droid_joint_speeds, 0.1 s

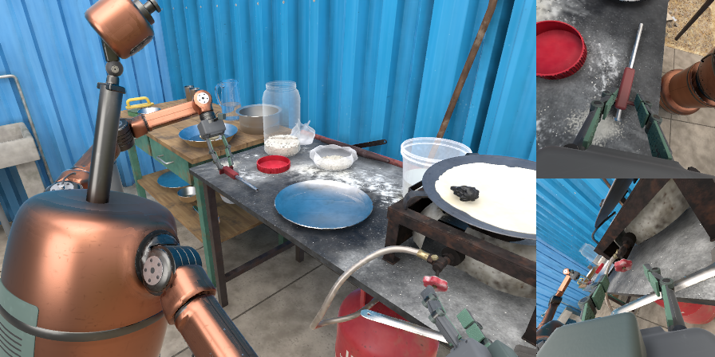R joints -11 61 98 70 126 -104 -17, 354 -786 877, 88 46 -12, 32 -77 -56, 77. L joints 117 58 -78 62 -48 92 -78, 743 87 850, -19 -51 -84, -94 35 0, 45. Torso joints 64. Camera -231 -783 1403, 74 51 -44, 55 -84 -4

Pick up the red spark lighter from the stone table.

[0.01, 0.00, -0.02, -0.01, -0.01, 0.00, -0.01, 0.44, 0.02, -0.08, -0.01, -0.03, 0.00, 0.00, 0.00, 0.66, 0.002]
